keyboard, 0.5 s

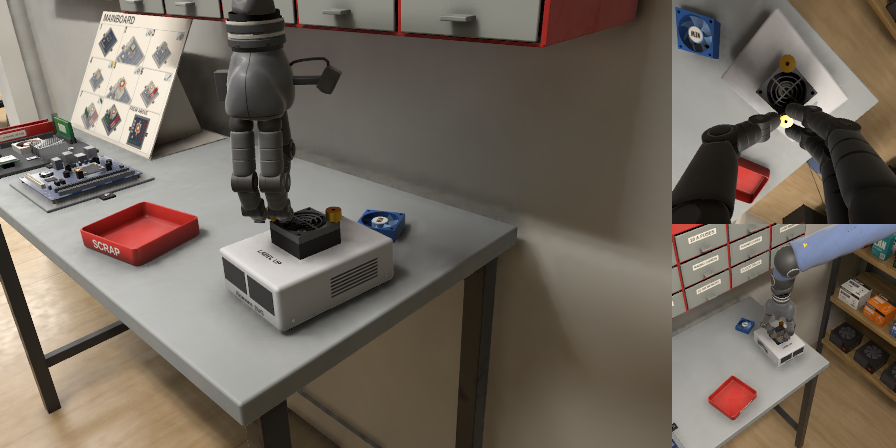R -86 265 623, 0 100 1, -16 1 -99, 5, tips 0 -16 176, 15 11 178, -15 12 179. Base. Camera 1140, -2 43 90, 100 5 0

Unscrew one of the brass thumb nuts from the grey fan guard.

> a3 s1 q52 l1 x5 thumb 0 1 3 index 0 4 4 middle 0 1 0
